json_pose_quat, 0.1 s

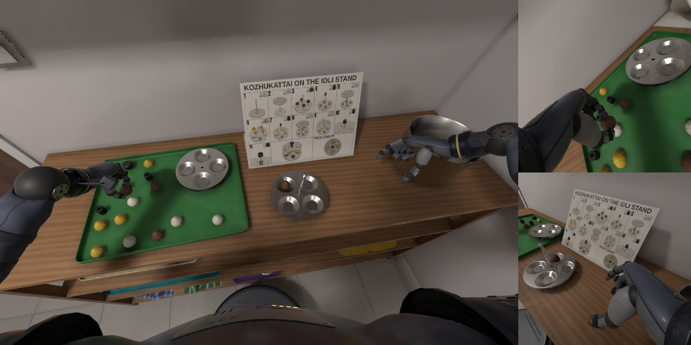R 463 -418 152, -19 46 -87, 92 38 0, 52, tips 15 1 124, 15 92 125, 6 44 74, -10 40 66, -22 39 60. L 457 375 112, 0 0 -100, -100 2 0, 14, tips 15 -26 124, 15 -66 125, 6 -45 64, -10 -42 57, -22 -41 52. Base. Head -3 55. Camera 122 -4 642, 57 -3 -82, -6 -100 0
{"right": {"position": [0.463, -0.418, 0.152], "rotation": [0.214, -0.537, -0.803, -0.145], "gripper": 0.052, "thumb": [0.015, 0.001, 0.124], "index": [0.015, 0.092, 0.125], "middle": [0.006, 0.044, 0.074], "ring": [-0.010, 0.040, 0.066], "little": [-0.022, 0.039, 0.060]}, "left": {"position": [0.457, 0.375, 0.112], "rotation": [0.002, -0.698, 0.716, 0.000], "gripper": 0.014, "thumb": [0.015, -0.026, 0.124], "index": [0.015, -0.066, 0.125], "middle": [0.006, -0.045, 0.064], "ring": [-0.010, -0.042, 0.057], "little": [-0.022, -0.041, 0.052]}, "base": [0.000, 0.000, 0.000], "head": [-0.060, 0.960]}

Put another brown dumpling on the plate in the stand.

{"right": {"ring": [-0.010, 0.040, 0.065], "little": [-0.021, 0.039, 0.060]}, "left": {"position": [0.446, 0.324, 0.122], "rotation": [0.002, -0.702, 0.712, -0.002], "gripper": 0.000, "thumb": [0.015, -0.032, 0.123], "index": [0.016, -0.060, 0.123], "ring": [-0.010, -0.042, 0.058], "little": [-0.021, -0.041, 0.052]}, "base": [0.000, 0.000, 0.001]}
